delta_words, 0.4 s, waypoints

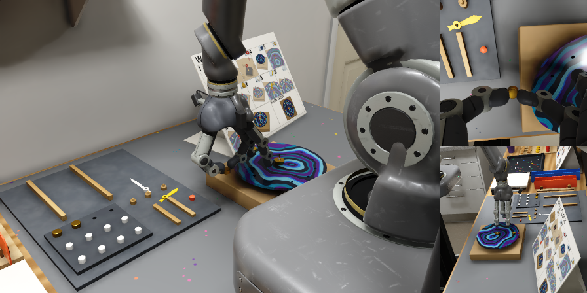R 10 436 773, 4 100 3, 80 -5 59, 10, tips 0 -18 158, 30 95 176, 0 15 160, -30 95 176. Base. Camera 529, 0 44 90, 100 1 0

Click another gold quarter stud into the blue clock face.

R right 58 up 6 away 15 ccw 5 tipright 1 close 10t500504498i500500500m500495498r500500500 B500500500
